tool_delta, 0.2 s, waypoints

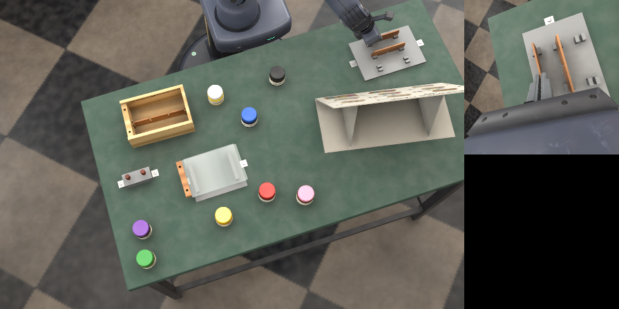R 414 1607 969, 52 84 16, 30 0 -95, 3. Base. Camera 1652, -4 94 33, 100 5 0

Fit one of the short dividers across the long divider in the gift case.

R505500493500500500497 B500500500
